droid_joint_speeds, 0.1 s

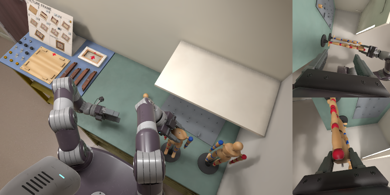R joints -32 -3 25 103 139 -83 -47, 354 -178 380, 7 -73 -68, 100 9 1, 48. L joints 40 45 39 98 -117 -87 -91, 341 167 181, 22 -97 -4, 1 -4 100, 81. Torso joints 766. Base. Camera 55 -173 1284, 39 21 -90, 49 -87 0

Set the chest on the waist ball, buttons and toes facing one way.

[0.04, 0.01, 0.04, 0.03, -0.02, 0.07, 0.02, 0.59, 0.00, 0.00, 0.00, 0.00, 0.00, 0.00, 0.00, 0.13, 0.000, 0.000, 0.000, 0.00]
